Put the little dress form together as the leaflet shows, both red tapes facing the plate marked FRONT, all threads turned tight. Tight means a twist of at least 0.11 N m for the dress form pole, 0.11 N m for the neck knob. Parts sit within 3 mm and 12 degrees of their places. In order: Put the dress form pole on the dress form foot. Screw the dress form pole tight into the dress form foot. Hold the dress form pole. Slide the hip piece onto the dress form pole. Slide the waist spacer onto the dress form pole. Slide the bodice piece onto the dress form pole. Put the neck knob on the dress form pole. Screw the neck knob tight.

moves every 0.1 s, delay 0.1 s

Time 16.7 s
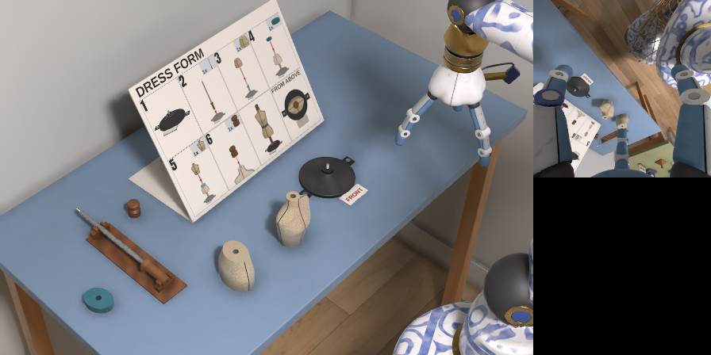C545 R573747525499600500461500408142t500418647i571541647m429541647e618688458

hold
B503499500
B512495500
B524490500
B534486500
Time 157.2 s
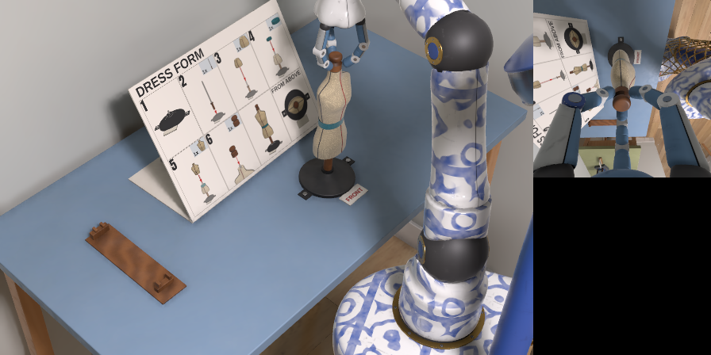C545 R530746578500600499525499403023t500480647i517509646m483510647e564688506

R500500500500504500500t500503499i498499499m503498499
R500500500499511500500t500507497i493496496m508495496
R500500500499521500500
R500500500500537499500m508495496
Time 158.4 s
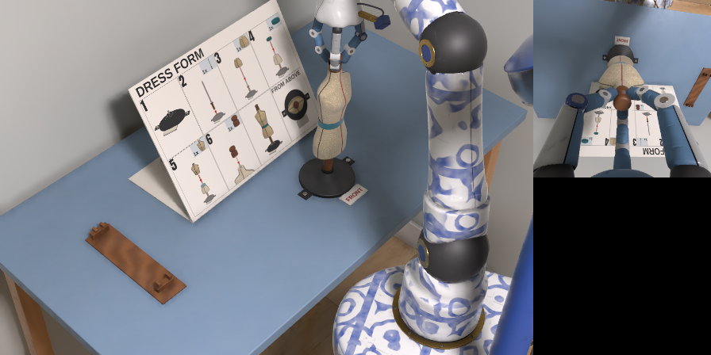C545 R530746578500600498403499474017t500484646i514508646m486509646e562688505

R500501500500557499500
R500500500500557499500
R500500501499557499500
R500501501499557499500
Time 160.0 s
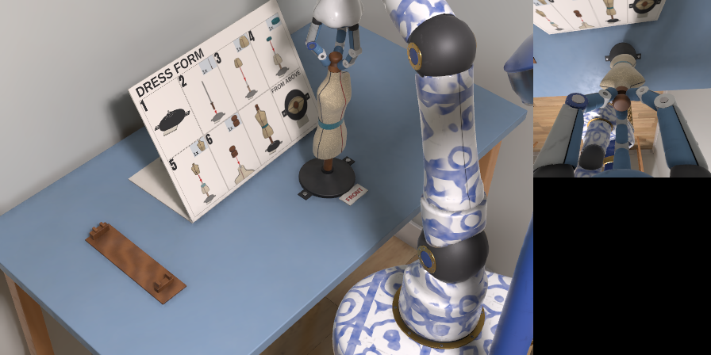C545 R530746578500600498600500498016t500484646i513508645m485508646e558688503

R500500499500557499500
R500500499500557498500i488495494m512491493
R500500499500553499500
R499500500500534499500
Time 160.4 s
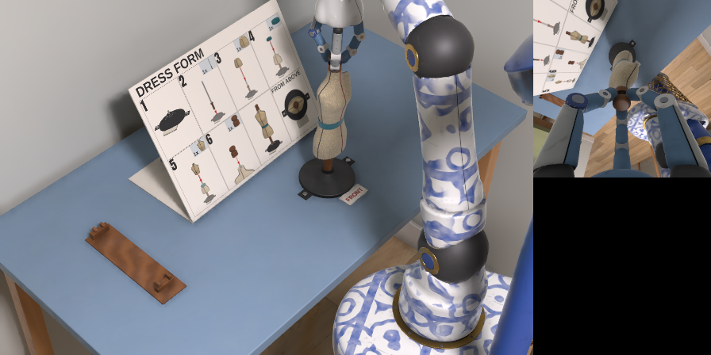C545 R530746578500600499574499432016t500484646i513508645m485508646e557688503

R500500500
Rt500509496i490496495m510492494
Rt500507497i492497496m508493495
Rt500505498i494498498m506494497
R500500499500498500500t500502499i498499499m502498499
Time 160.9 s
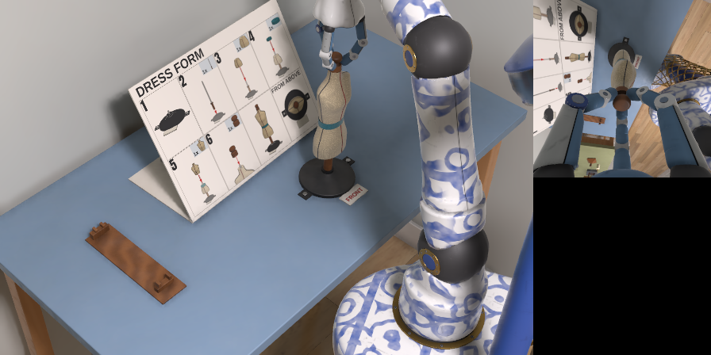C545 R530746578500600499550499414017t500484646i513508646m485508646e556688503

R500500499500495500500t500499500i501500500m500501500
R499501500500488500500t500499500m499501500
R499501500500478500500t500499500i501501500m499501500
R500500500500463501500t500498500i502501500m498501500
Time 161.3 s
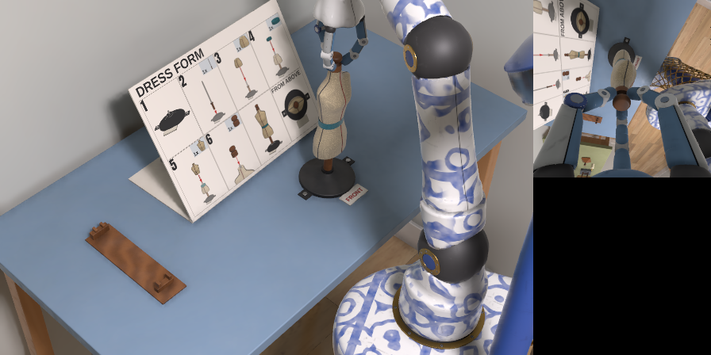C545 R530746578500600499561499421020t500482647i515509646m483509647e556688503

R501500500499451501500m498501500
R500500500500445501500t500498499i502500499
R500500500500444502500
R500500500500443502500
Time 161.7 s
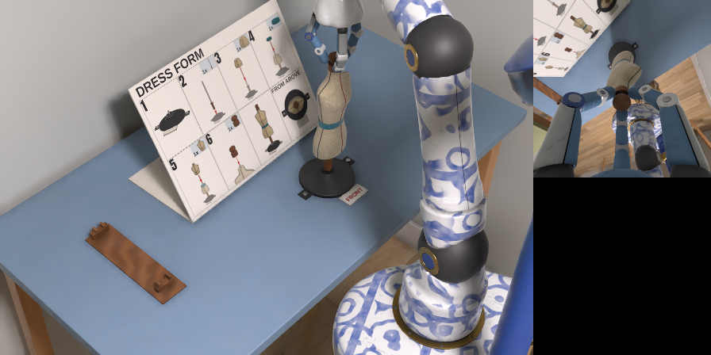C545 R530746578500600499598500480025t500479646i517510646m482510647e557688503

R500500500500444501500
R500500500500444501500t500500501i501501501
R501499500500443501500e506500503
R501500500500444502500t500500501i501501501m500501500
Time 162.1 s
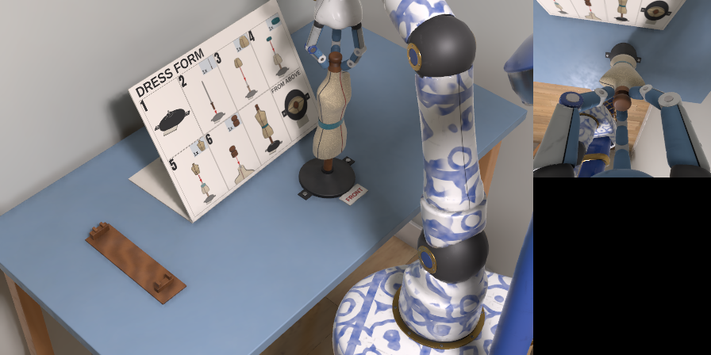C545 R530746578500600498587501549026t500479646i518510645m481510647e558688504

R500500500500444502500
R499500500500443501500t500499500
R500500500500443501500
R500500500500444501500
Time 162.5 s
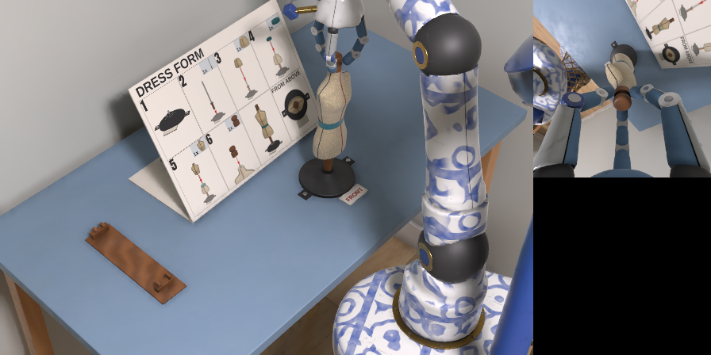C545 R530746578500600499523501597027t500479647i519511646m482511647e560688504

R500499500500444502500
R500499500500443502500
R500500500500443501500
R500500500500443501500
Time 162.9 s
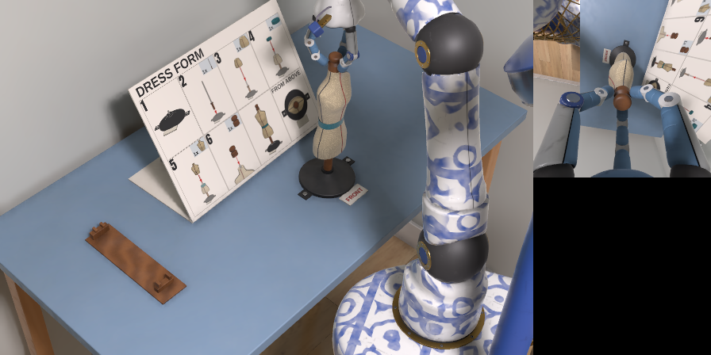C545 R530746578499600498436501577027t500478647i519511646m482511647e561688505

R500500500500444501500
R501500500500444501500
R500500500500444501500
R500500500500443502500
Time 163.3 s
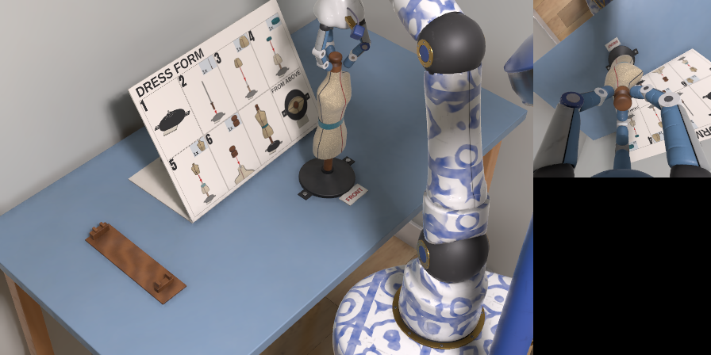C545 R530746578500600498400500505027t500478647i519511646m482511647e562688505

R500500500500444502500
R500499500501444502500
R500500500501443501500
R500500500500443501500
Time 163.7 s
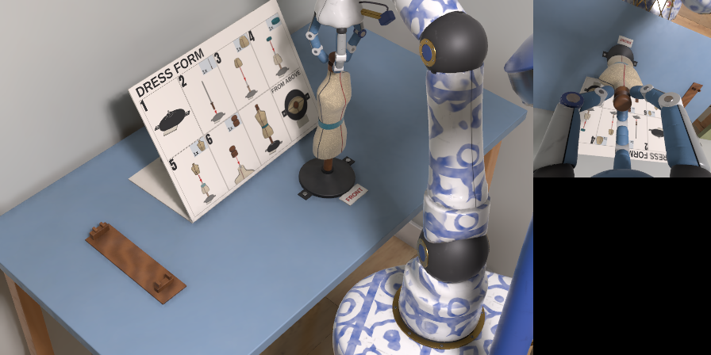C545 R530746578499600498428498431027t500478647i519511646m482511647e563688505

R500500500500443501500
R500500500500443502500
R500500500501447502500
R500500500501467501500
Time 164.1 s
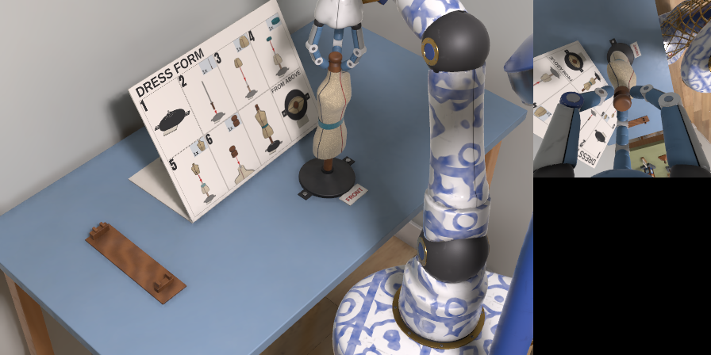C545 R530746578500600498502498400027t500478647i519511646m482511647e564688506

R500499500500488500500
R500499500500498500500
hold
Rt500503500i498499500m502498500
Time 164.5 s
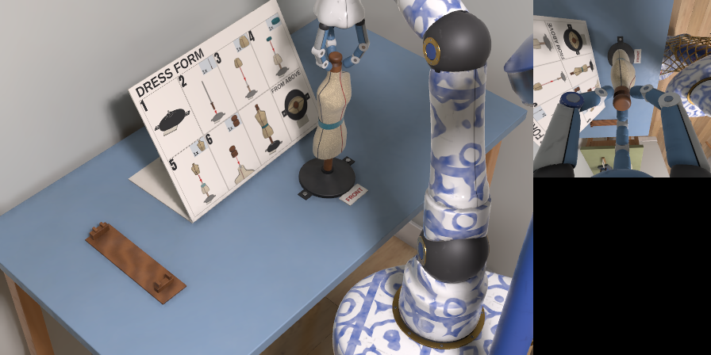C545 R530746578500600498522499403027t500478647i519511646m482511647e564688506

R500500500500501500500t500505500i496498500m504497500
R500500500500502500500t500505500m504497500
R500500500500503500500t500505500i496498500m505497500
Rt500500499i498499500m500500499
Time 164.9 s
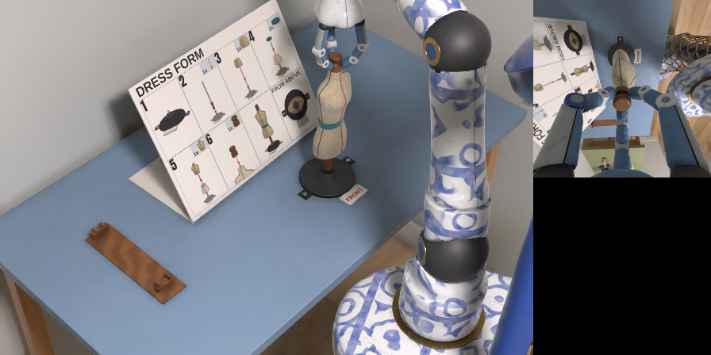C545 R530746578500600499520499402021t500481647i516509647m484509647e564688506

R500500500500502500500t500506497i493496497m508495496
R500501500500504500500i493496496
R500500500500512499500t500507498
R500500500499523499500i493496496m509494496
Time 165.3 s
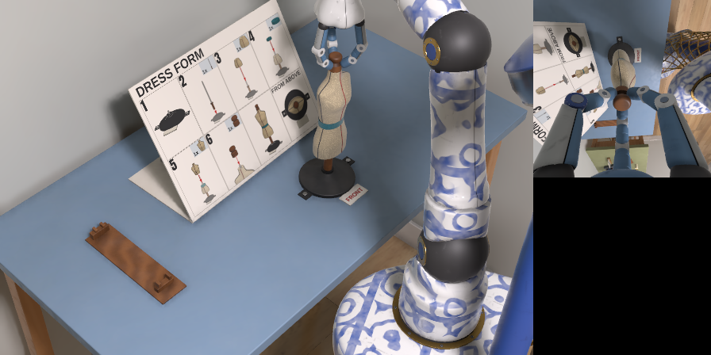C545 R530746578500600499511499401018t500483646i514508646m485509647e564688506

R500500500499538499500t500508497i492496496m510494495
R500501500500550499500i490495495m510493494
R500501500500556498500t500509496i489494494m511492494e501499499
R500500500500558498500i488494494m512491494
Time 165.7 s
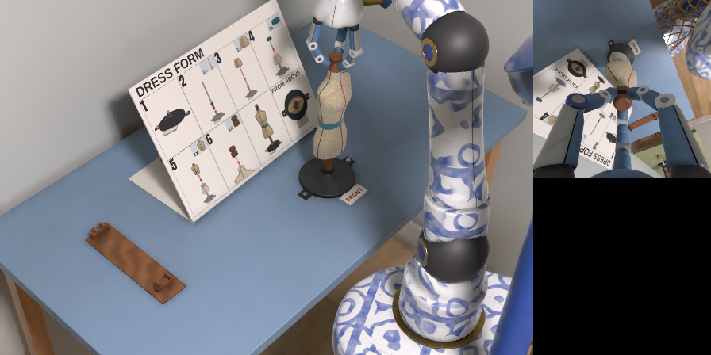C545 R530746578500600499448499415017t500484646i515508646m486509646e563688506

R500500500499558499500t500510495i486494493m513490493
R500500500499557499500t500511495i485493492m514489492
R500500500499557498500t500512494m515489491
R500500500500558498500i483492491
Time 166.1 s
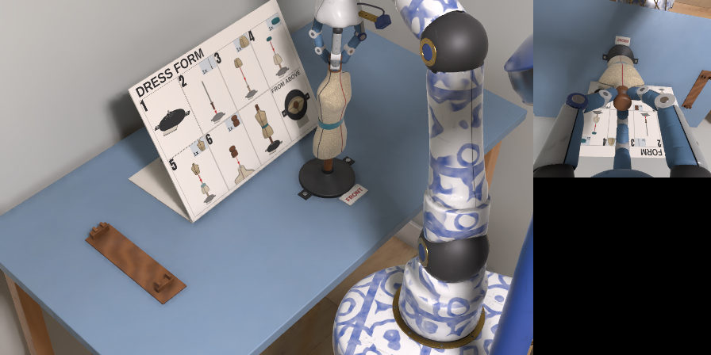C545 R530746578500600498404499472016t500484646i514508646m486509646e563688505

R500500500500558499500t500513494i482491490m517488490
R500500500500558499500t500514493i481491489m517487489
R500500500499558498500t500515492i481491488m518487488
R500500500499557498500t500516492i480490488m519486488
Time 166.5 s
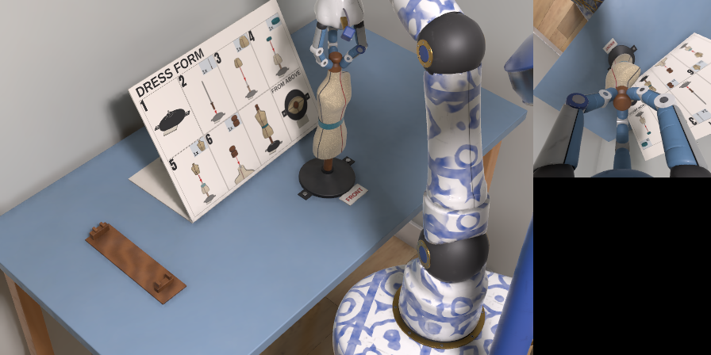C545 R530746578500600499415500553016t500484646i514508646m486509646e561688504

R500500500499557499500i479490487m520486487
R500500500500557499500t500517491i478490486m521485486
R501500500500555499500t500518490i477489485m522485485
R500500500499552499500t500519490i476489485m522484485
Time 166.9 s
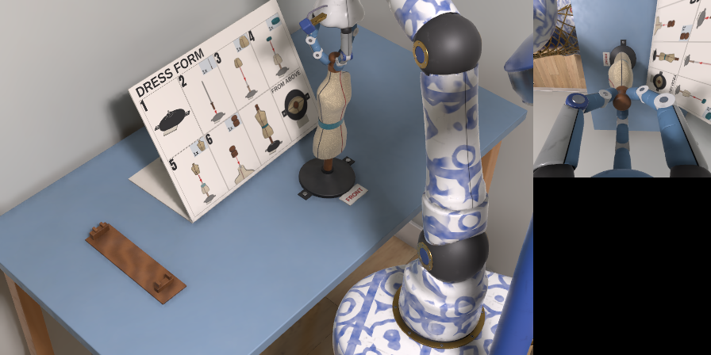C545 R530746578500600499491501600015t500484646i514507646m487509646e560688504

R500500500499543499500i476490485
R500500500500534499500m521484485
R500500500500527499500t500520489i474490483m522483484
R500500500500523500500t500522487i471488480m524481481
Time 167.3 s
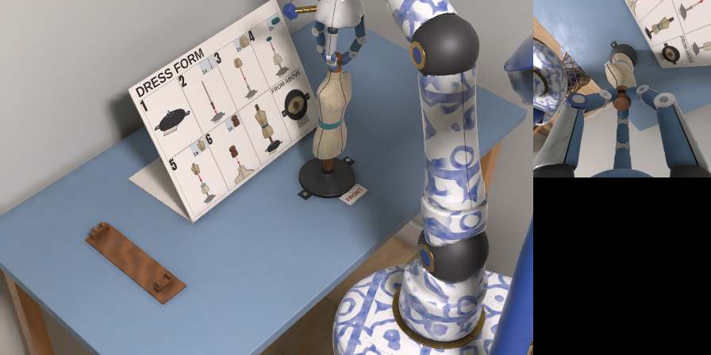C545 R530746578500600499542501591015t500484646i514507646m487509646e559688504

R500500500499520500500t500523487i470488480m525481480
R500500500499518500500t500524486i469488479m526480479
R500500500500516499500i468488478
R500500500500515499500t500525485i467488477m526478478
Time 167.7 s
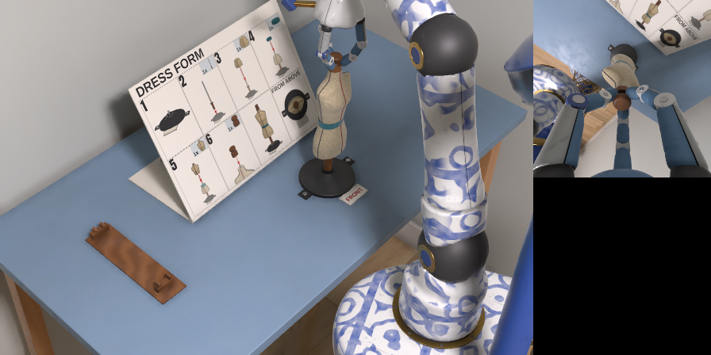C545 R530746578500600499565501576015t500485646i514506645m488509646e558688504

R500500500500514500500t500525484i467487476m527478476
R500500500499512500500
R500500500499508500500
R500500500500505500500i466488475m526477476
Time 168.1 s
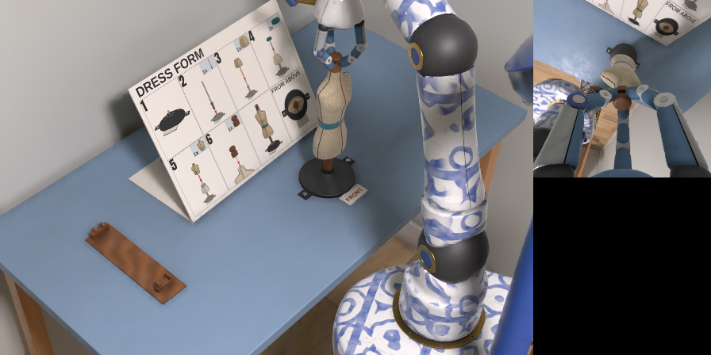C545 R530746578500600498576501565015t500485646i515506645m488509646e558688504

R500500500500504500500
R500500500499504500500
R500500500499504500500i465489476m526476477
R500500500499504500500
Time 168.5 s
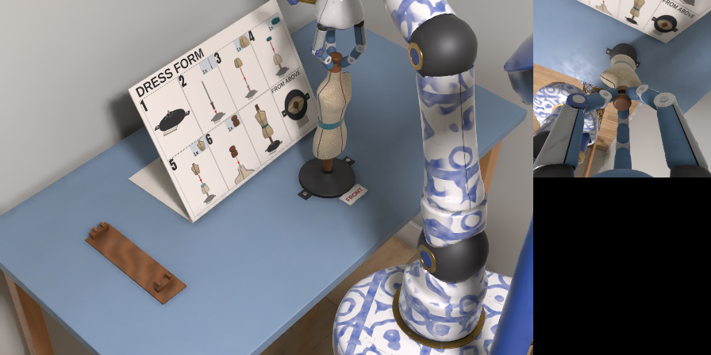C545 R530746578500600499579501562015t500485646i515506645m488509645e558688503

R500500500500504500500e503501503
R500500500500504500500
R501500500499504500500
R500500500499504500500t501525484i465490475m525475476
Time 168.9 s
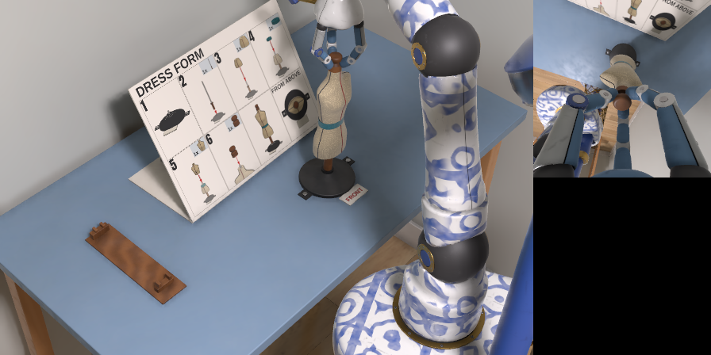C545 R530746578500600499581501558014t500485646i515506645m488509646e559688503

R500500500499504500500
R500500500500504500500
R500500500500505500500
R500500500499505500500
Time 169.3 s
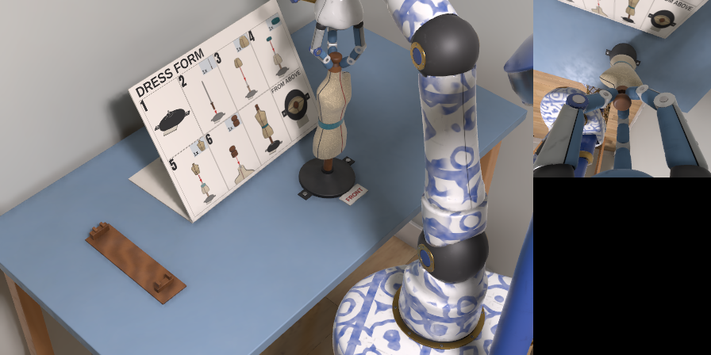C545 R530746578500600499584500554014t500485646i515506645m488509646e559688503

R500500501499504500500t501525484i464491475m525474476
R500500500499504500500
R500500500500504500500
R500500500500504500500
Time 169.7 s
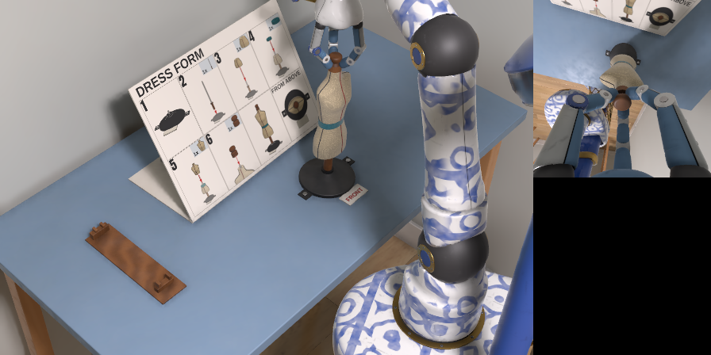C545 R530746578500600499587501550014t500485646i514507645m488509646e559688504

R501500500499504500500
R500500500499505500500t501525484i464492475m524473476
R500500500499505500500t501525484
R500500500500504500500t501525484
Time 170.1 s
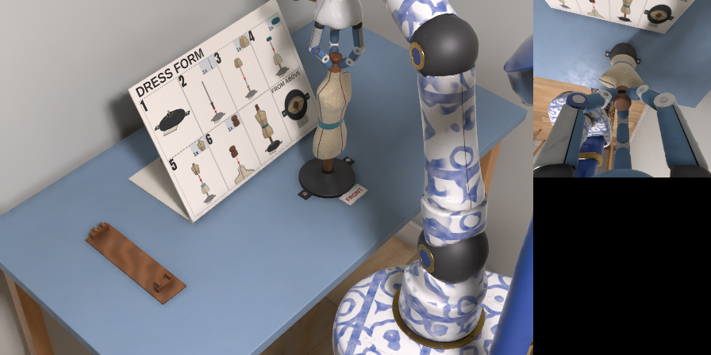C545 R530746578500600499589500546014t500485646i514507645m488509646e559688504

R500500500500504500500t501525484
R501500500499504500500t501525485
R500500500499505500500t501525485
R500500500500505500500t501525484m524472476
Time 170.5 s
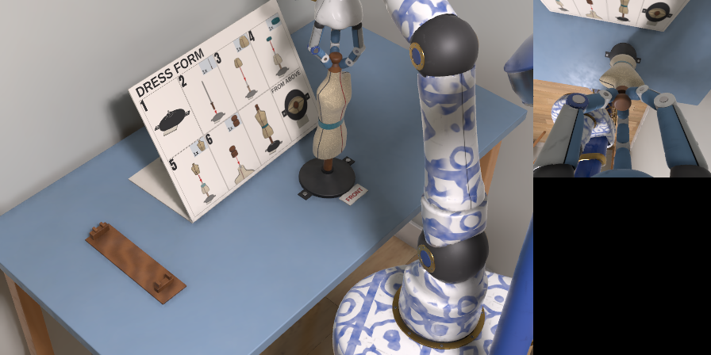C545 R530746578500600498590500543014t500485646i514507645m488509646e559688504

R500500500500505500500t501525484i463493475
R500500500499504500500t501525485
R500500500499504501500t501525485
R501500500500505501500t502525485
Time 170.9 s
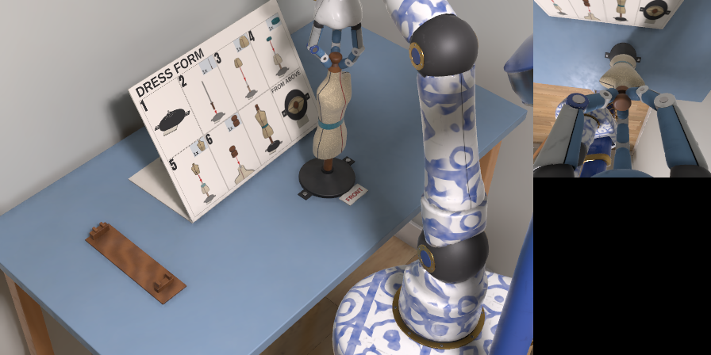C545 R530746578500600499593501538014t500485646i514507645m488509646e559688504

R501500500500507500500t502525485
R500500500499509500500t502525484m524472476
R500500500499511500500t502525484
R500500500499511500500t502525484
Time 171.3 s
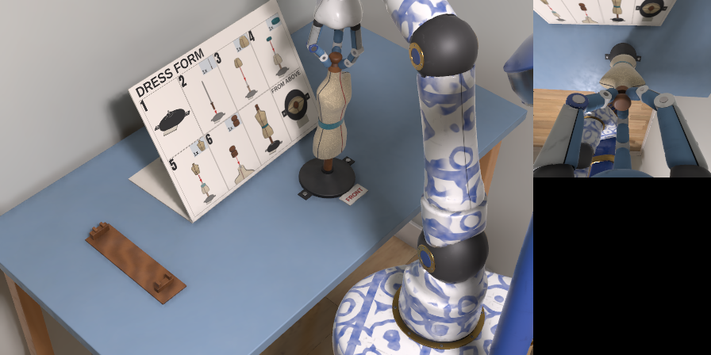C545 R530746578500600499596501529014t500485646i514507645m487509646e559688504

R500500500500511500500t502525484m524471475
R500500500500511500500t502525484i464493475
R501500500499509500500t502525484
R500500500499506500500t502525484
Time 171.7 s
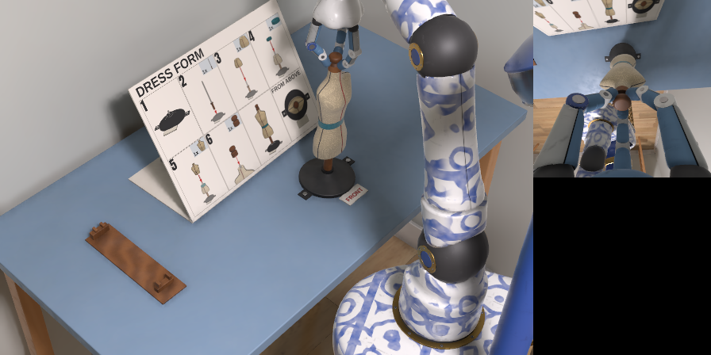C545 R530746578500600499599500515014t500485646i514507645m488509646e558688504

R500500500500498500500t502525484i463494475m523471475
Rt502525484
Rt502525484m524471475
Rt502525484
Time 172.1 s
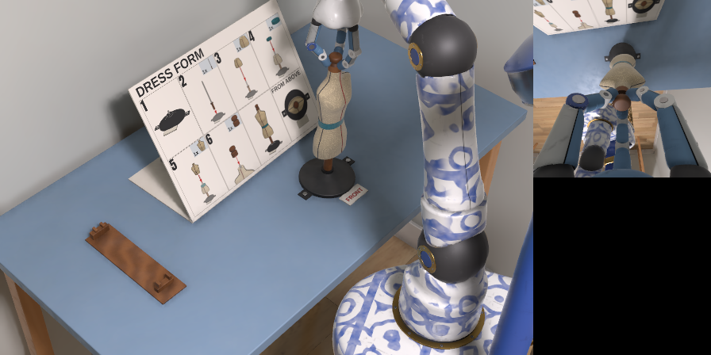C545 R530746578501600499598500518014t500485646i513508645m487508646e558688504

Rt502525484
Rt501515492i478496488m517486488
Rt500501499i498500499m502498499
Rt500499500i501500500m499500500
Rt500499500i501501500
Rt500499500i500501500m498500500
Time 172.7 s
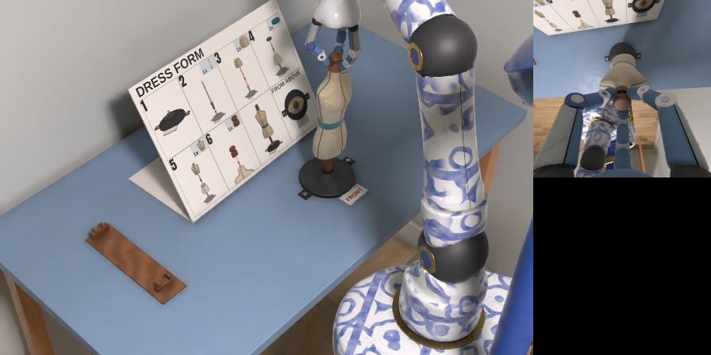C545 R530746578500600499599500517020t500482646i516508646m485510646e558688504

Rt500498500i501501500m498500500
Rt500492500i507505500m492504500
Rt500486500i512508500m487506500
Rt500490500i510506501m490505500
Rt500496500i505503501m495502500
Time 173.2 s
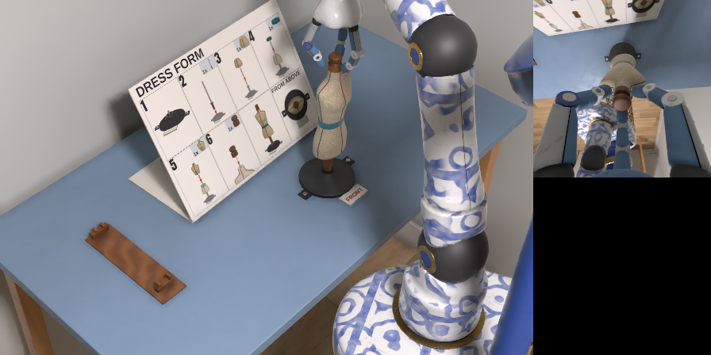C545 R530746578500600499599500517043t500470646i525515646m475515646e558688504

hold
hold
R500496500
R500489500
R501481499
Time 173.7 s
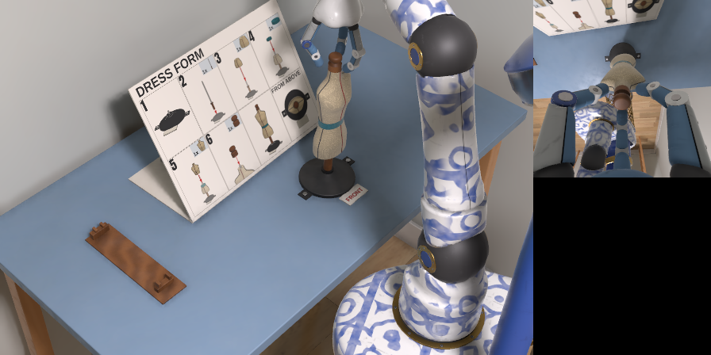C545 R530745578500600499599500517045t500470646i526516647m473515646e558688504

R505475496
R514475487
R527482474
R535489466
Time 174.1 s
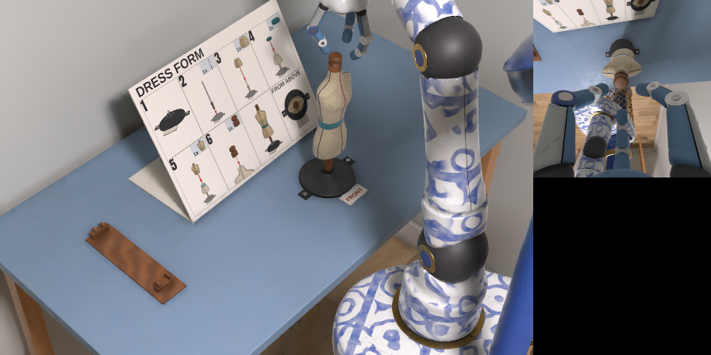C545 R534735574500600499599500517045t500470646i526515647m473515646e560687501

R536492465
R530494471
R521496479
R513498488
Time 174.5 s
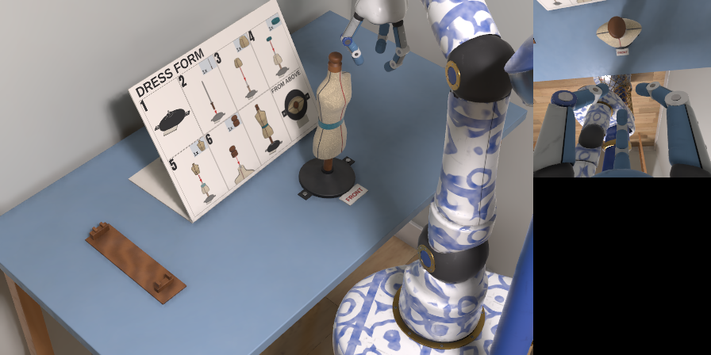C545 R547733560500600499599500517045t500470646i526515647m473515646e568684486

hold
hold
R500500500
hold
